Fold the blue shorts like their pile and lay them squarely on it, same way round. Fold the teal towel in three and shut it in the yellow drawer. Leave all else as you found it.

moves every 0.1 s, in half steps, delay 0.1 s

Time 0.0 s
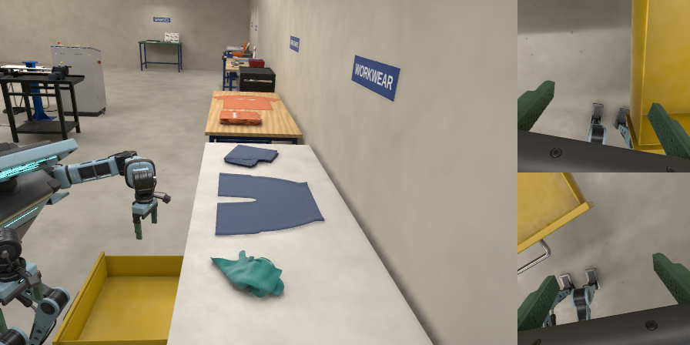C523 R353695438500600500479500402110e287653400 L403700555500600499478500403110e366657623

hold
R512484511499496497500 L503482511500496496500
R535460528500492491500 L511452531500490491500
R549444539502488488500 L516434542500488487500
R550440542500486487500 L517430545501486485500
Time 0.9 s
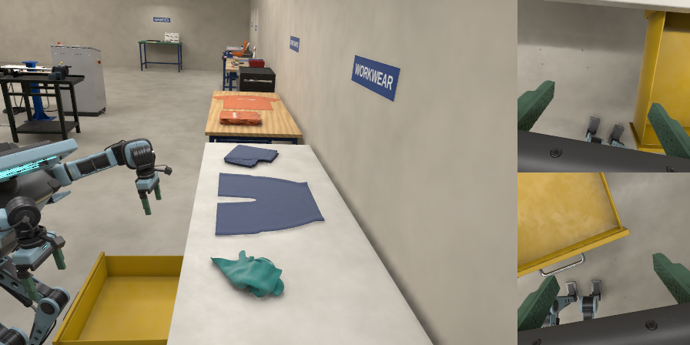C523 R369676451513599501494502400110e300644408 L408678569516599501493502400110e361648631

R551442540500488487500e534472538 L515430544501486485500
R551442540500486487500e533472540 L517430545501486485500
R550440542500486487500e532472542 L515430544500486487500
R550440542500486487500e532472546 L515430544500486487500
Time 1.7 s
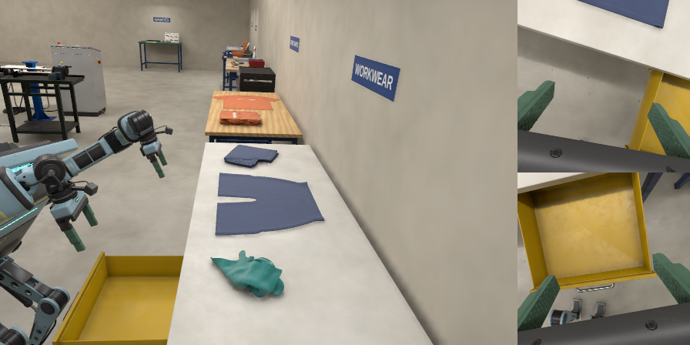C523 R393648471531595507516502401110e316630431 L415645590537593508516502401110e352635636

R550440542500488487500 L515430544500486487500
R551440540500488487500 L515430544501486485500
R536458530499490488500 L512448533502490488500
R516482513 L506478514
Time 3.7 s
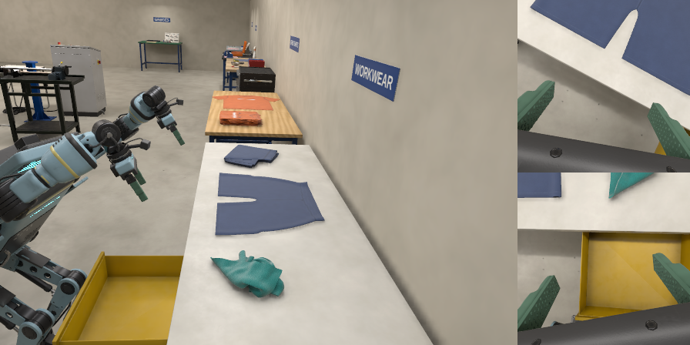C523 R419636515539591513533500406110e339626472 L423631636544588516534500406110e352630664

B509537519
B509538519
B509539519
B509539519
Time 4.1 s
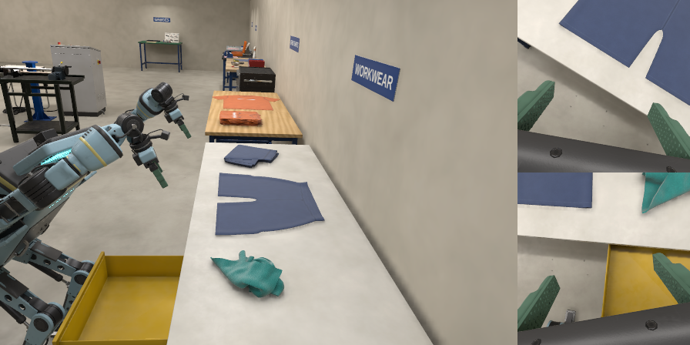C523 R428636540538591515538500408110e350625492 L425631661543588519539500408110e352630685

B509538519
B509537519
B509537518
B509536517
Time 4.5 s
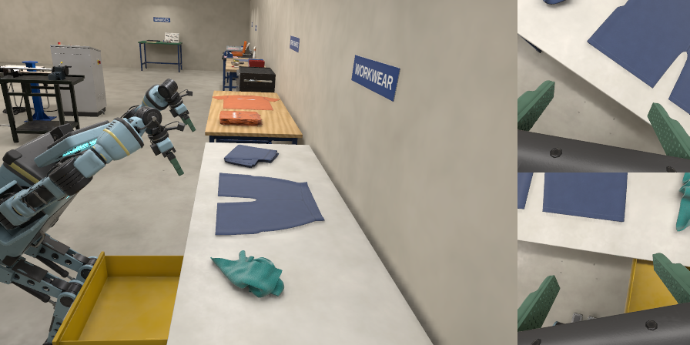C523 R435636566537591518543500410110e360625514 L425631686542588521545500411110e351630706

B508533517
B508531516
B507529515
B506527513
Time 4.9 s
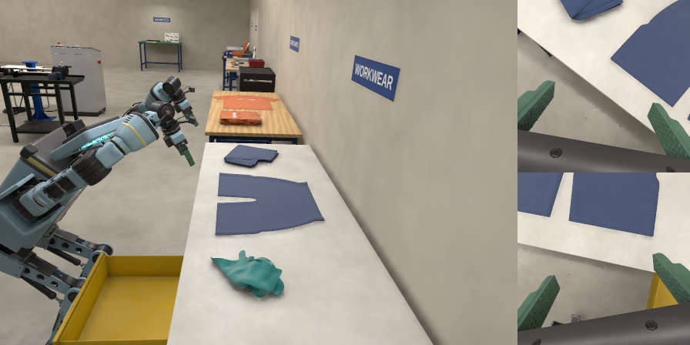C523 R440636589536591519548500412110e368625533 L424631709541588523549500413110e349630725

B506524512
B505521510
B504517508
B504513507
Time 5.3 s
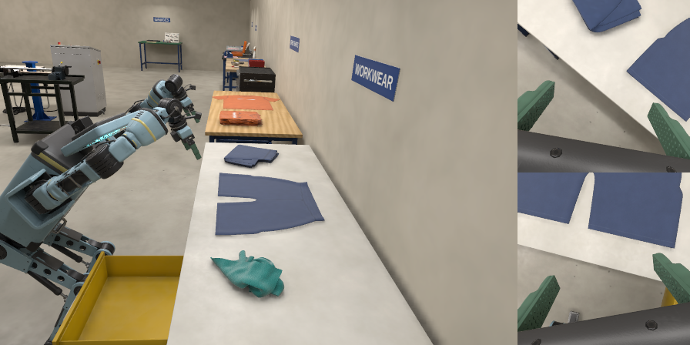C523 R443636605535591521551500414110e373625548 L423631724540588525552500415110e347630738

B503510505
B502507503
hold
hold
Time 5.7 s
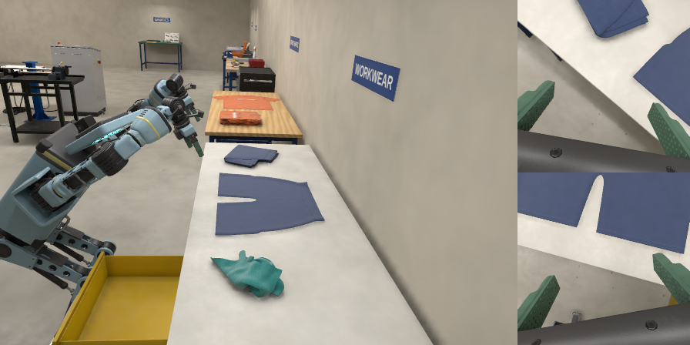C523 R444636611535591521552500415110e376625554 L423631730540588525553500415110e347630744

hold
B500501500
B501503499
B502505496
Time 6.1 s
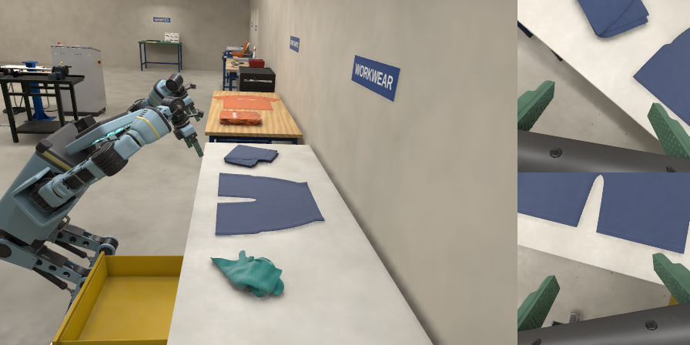C523 R444636611535591521552500415110e376625554 L423631730540588525553500415110e347630745

B503507494
B504510492
B504512490
B505515488
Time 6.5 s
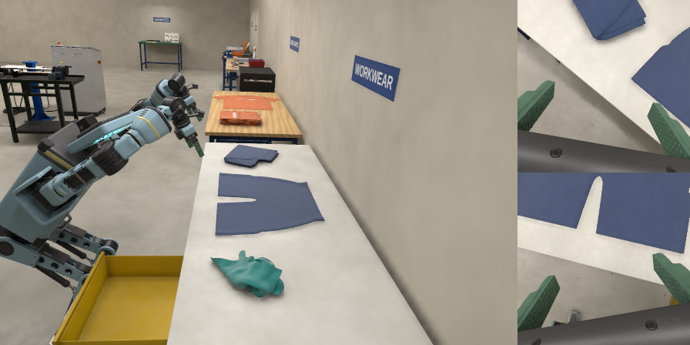C523 R445636611536591521550500414110e375625555 L426631730540588524551500414110e349630746

B506517486
B507519484
B508521482
B509524480
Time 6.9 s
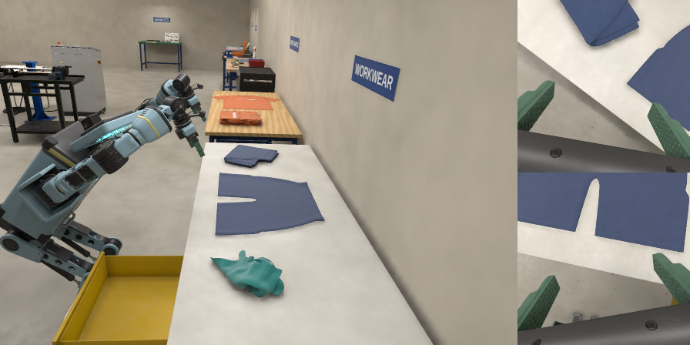C523 R446636612537591519546500411110e374625560 L434631732542588522547500412110e359630752

B510526479
B510527478
B511529476
B512531474
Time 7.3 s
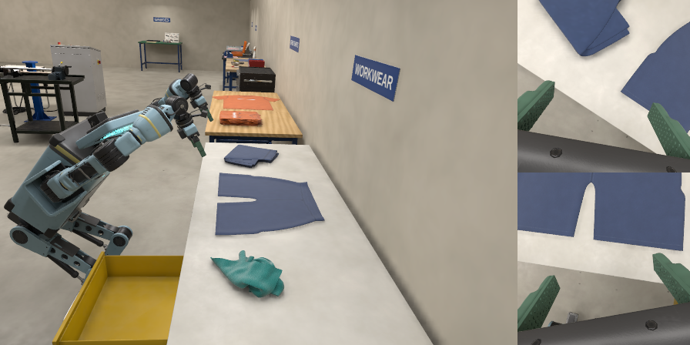C523 R448636612538591516540500409110e373625564 L443631733543588520542500409110e368630757

B513532473
B513534472
B513535471
B514536470
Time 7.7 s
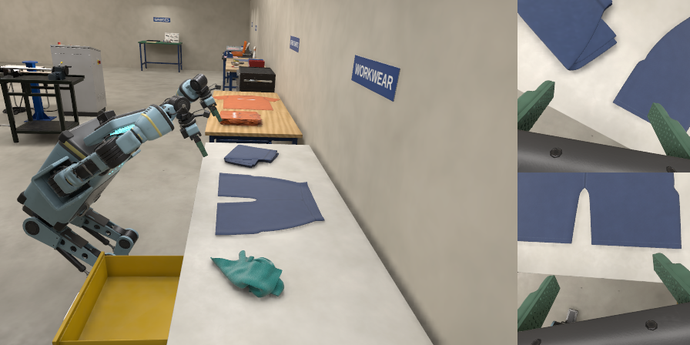C523 R451636613539591513533500405110e372625571 L456631733544588516534500406110e382630763

B514537469
B515538468
B515538468
B515539468
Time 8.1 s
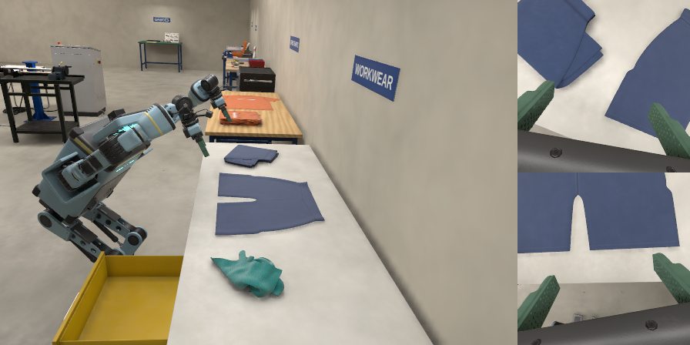C523 R454636613540591509523500403110e372626578 L470631733546588512525500403110e400630769

B515539467
B516540467
B516539467
B515539467
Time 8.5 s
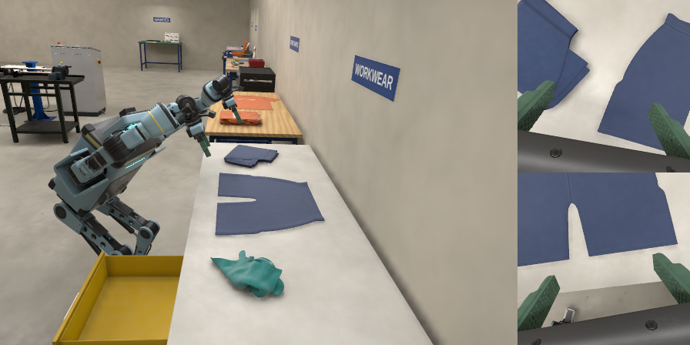C523 R458636613541591505514500401110e372625587 L486631730547588507515500401110e419630774

B515539468
B515538468
B515538468
B514537469
